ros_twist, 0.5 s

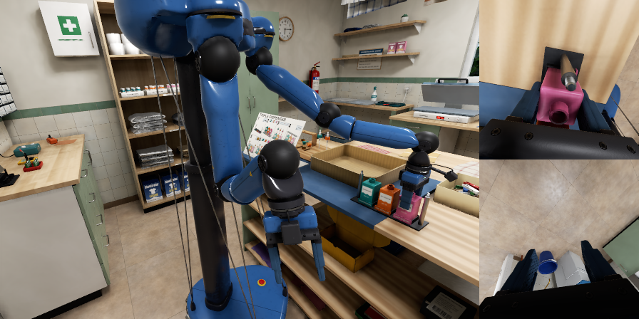R 326 -471 181, 22 -23 -95, 96 20 18, 69. L 666 51 73, 0 0 -100, -63 -78 0, 55. Base. Camera 346 -825 555, -32 87 -36, 95 32 -5

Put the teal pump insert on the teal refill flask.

right_twist: {linear: {x: 0.000, y: 0.000, z: 0.000}, angular: {x: 0.00, y: 0.00, z: 0.00}}
right_gripper: {position: 0.069}
left_twist: {linear: {x: -0.002, y: 0.000, z: 0.020}, angular: {x: 0.00, y: 0.00, z: 0.00}}
left_gripper: {position: 0.068}
cmd_vel: {linear: {x: 0.000, y: 0.000}, angular: {z: 0.000}}
